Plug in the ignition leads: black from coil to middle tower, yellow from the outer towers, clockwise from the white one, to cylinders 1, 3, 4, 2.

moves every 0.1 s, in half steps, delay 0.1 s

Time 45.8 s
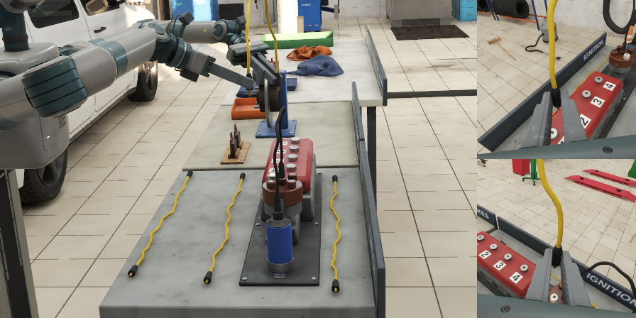C517 R498591679582547533537500407014e406567580 L519612779554548431421501438014e413584875

hold
hold
hold
hold
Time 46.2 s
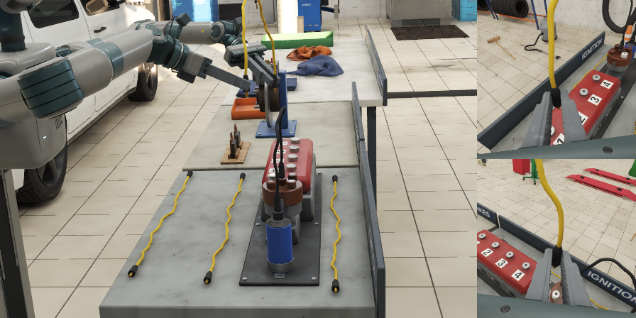C517 R499593679581548533537500407014e406567580 L520613779554548431421500438014e413584875

hold
hold
L500500498
hold
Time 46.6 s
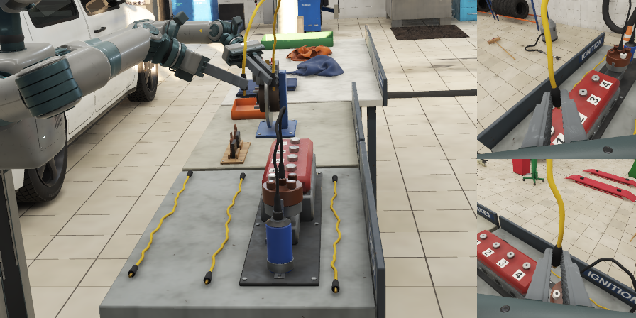C517 R497592679582547533537500407014e406567580 L519612779554548431421500438014e413584875

hold
hold
hold
hold
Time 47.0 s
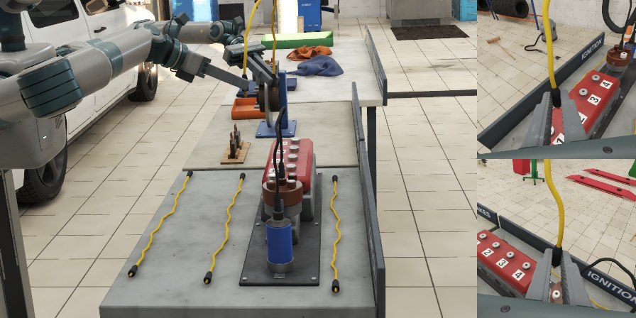C517 R498592679582548533537500407014e406567580 L519612779554548431421500438014e413584875

hold
hold
hold
R498514496 L498508502
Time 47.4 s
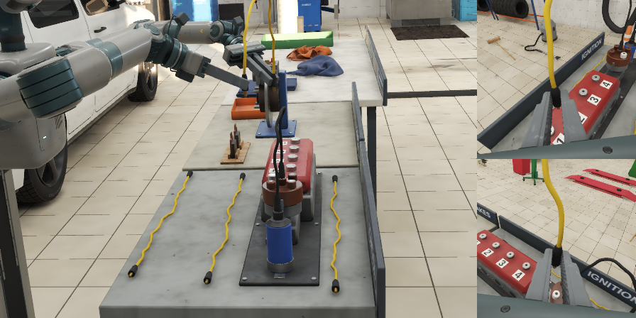C517 R498592679582548533537500407014e406567580 L519612779554548431421500438014e413584875

R497532494 L501522506
R497556490 L503540512
R499574490e503548490 L507552513
R501594488e503558490 L512564515
